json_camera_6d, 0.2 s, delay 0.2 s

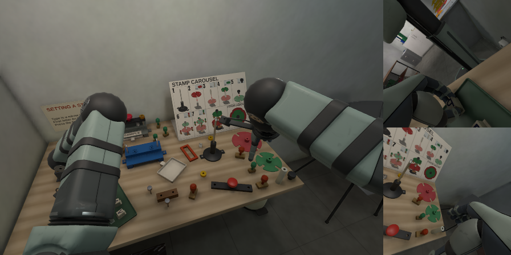R 187 55 522, 0 78 63, 55 -52 65, 81, tips 13 -10 103, 18 89 104, 3 90 105, -11 90 102. L -286 321 598, 0 78 63, -61 -50 62, 15, tips 13 -26 104, 19 -53 105, 5 -54 105, -8 -34 54. Base. Camera 1473, 0 -78 -63
{"right": {"position": [0.187, 0.055, 0.522], "rotation": [-0.834, -0.347, 0.430, 0.552, -0.525, 0.648], "gripper": 0.081, "thumb": [0.013, -0.010, 0.103], "index": [0.018, 0.089, 0.104], "middle": [0.003, 0.090, 0.105], "ring": [-0.011, 0.090, 0.102]}, "left": {"position": [-0.286, 0.321, 0.598], "rotation": [-0.793, 0.380, -0.476, -0.609, -0.497, 0.617], "gripper": 0.015, "thumb": [0.013, -0.026, 0.104], "index": [0.019, -0.053, 0.105], "middle": [0.005, -0.054, 0.105], "ring": [-0.008, -0.034, 0.054]}, "base": [0.000, 0.000, 0.000]}

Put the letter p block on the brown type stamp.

{"right": {"position": [0.187, 0.055, 0.522], "rotation": [-0.834, -0.348, 0.429, 0.552, -0.525, 0.647], "gripper": 0.081, "thumb": [0.013, -0.010, 0.103], "index": [0.018, 0.089, 0.104], "middle": [0.003, 0.090, 0.105], "ring": [-0.011, 0.090, 0.102]}, "left": {"position": [-0.286, 0.280, 0.566], "rotation": [-0.742, 0.416, -0.526, -0.670, -0.462, 0.581], "gripper": 0.000, "thumb": [0.016, -0.049, 0.095], "index": [0.018, -0.039, 0.101], "middle": [0.005, -0.042, 0.100], "ring": [-0.008, -0.034, 0.051]}, "base": [0.000, 0.000, 0.000]}
